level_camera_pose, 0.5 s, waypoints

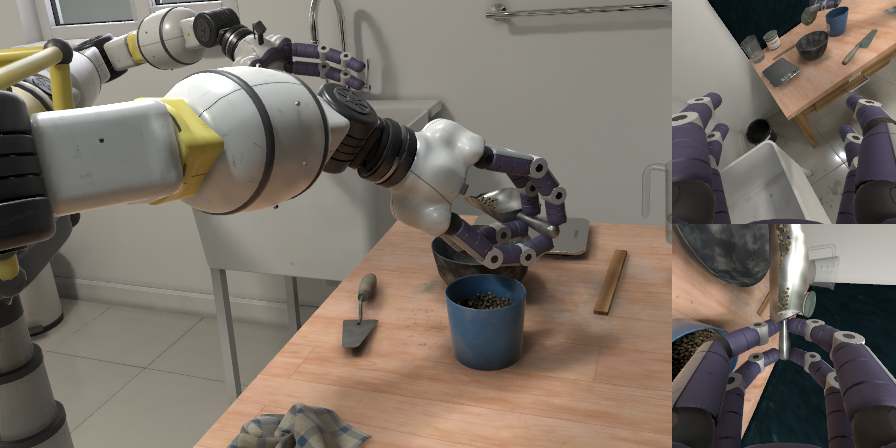R 242 406 982, 79 55 26, 50 -83 23, 8, tips 30 -16 232, 29 17 234, -29 20 234, -29 -20 234. L -70 336 1612, 68 49 -54, -73 37 -57, 202, tips 29 117 235, 29 -117 235, -29 -117 235, -29 117 234. Camera 583, -4 36 93, 100 10 0
R560601496579555526550417523008t500500500i500500500m500500500r500500500 L483584653568549446427537443202t500500500i500500500m500500500r500500500

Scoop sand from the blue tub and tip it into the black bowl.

R564596500584549523531421554000t500524488i500463481m500460480r500541479
